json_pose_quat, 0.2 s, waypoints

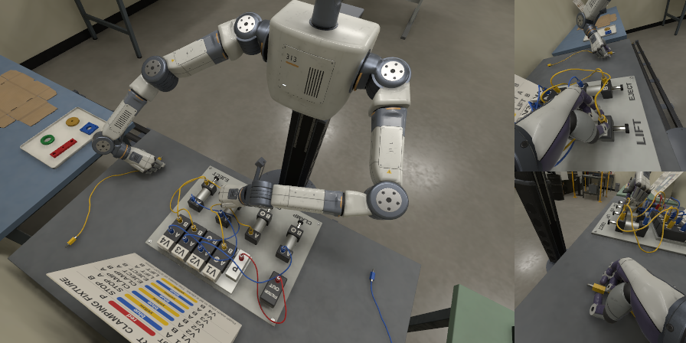R 426 -453 -11, -50 1 -87, 3 100 0, 9, tips 18 29 106, 18 64 107, 6 43 74, -10 40 66, -22 39 60. L 436 -71 64, -32 -13 -94, -37 93 0, 4, tips 15 -33 124, 16 -61 125, 6 -43 70, -10 -41 61, -21 -39 55. Base. Camera 814 211 897, -51 -26 -82, -50 87 3
{"right": {"position": [0.426, -0.453, -0.011], "rotation": [0.258, -0.014, -0.966, -0.003], "gripper": 0.009, "thumb": [0.018, 0.029, 0.106], "index": [0.018, 0.064, 0.107], "middle": [0.006, 0.043, 0.074], "ring": [-0.010, 0.040, 0.066], "little": [-0.022, 0.039, 0.060]}, "left": {"position": [0.436, -0.071, 0.064], "rotation": [0.171, 0.186, -0.967, 0.033], "gripper": 0.004, "thumb": [0.015, -0.033, 0.124], "index": [0.016, -0.061, 0.125], "middle": [0.006, -0.043, 0.070], "ring": [-0.010, -0.041, 0.061], "little": [-0.021, -0.039, 0.055]}, "base": [0.000, 0.000, 0.000]}

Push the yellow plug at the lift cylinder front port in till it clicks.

{"right": {"position": [0.426, -0.453, -0.013], "gripper": 0.006, "thumb": [0.017, 0.030, 0.107], "index": [0.018, 0.059, 0.108], "ring": [-0.010, 0.040, 0.065], "little": [-0.021, 0.039, 0.059]}, "left": {"position": [0.439, -0.069, 0.066], "rotation": [0.171, 0.186, -0.967, 0.032], "gripper": 0.023, "thumb": [0.015, -0.021, 0.125], "index": [0.015, -0.074, 0.125], "middle": [0.006, -0.044, 0.072], "ring": [-0.010, -0.041, 0.062], "little": [-0.021, -0.039, 0.056]}}
